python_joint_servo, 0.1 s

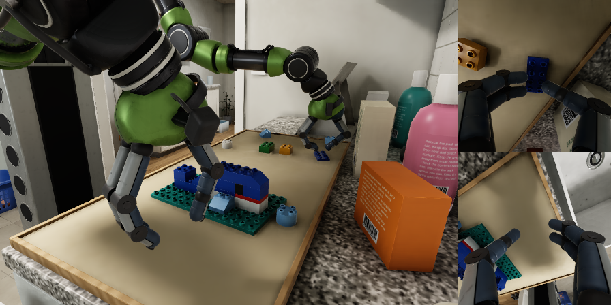R joints 14 22 76 39 -91 100, 616 -280 95, 1 0 -100, -36 -93 0, 43, tips 0 -31 145, 12 29 147, -12 30 146. L joints 2 23 63 -17 -50 -154, 672 266 33, 0 0 -100, 93 37 0, 19, tips 0 19 129, 12 -18 131, -12 -17 131. Torso joints 803. Base. Camera 793 -476 251, -46 84 -30, 88 48 0
right.servo_j([0.241, 0.386, 1.320, 0.689, -1.584, 1.753])
right.gripper.move(0.043)
right.move_thumb(0.000, -0.031, 0.145)
right.move_index(0.012, 0.029, 0.147)
right.move_middle(-0.012, 0.030, 0.146)
left.servo_j([0.037, 0.410, 1.104, -0.290, -0.866, -2.680])
left.gripper.move(0.019)
left.move_thumb(0.000, 0.019, 0.129)
left.move_index(0.012, -0.018, 0.131)
left.move_middle(-0.012, -0.017, 0.131)
torso.move(0.803)
base.move(0.000, 0.000, 0.000)

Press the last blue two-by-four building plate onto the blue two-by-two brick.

right.gripper.move(0.044)
right.move_index(0.012, 0.030, 0.147)
left.servo_j([0.035, 0.419, 1.049, -0.312, -0.825, -2.647])
left.move_thumb(0.000, 0.018, 0.129)
left.move_middle(-0.012, -0.017, 0.130)
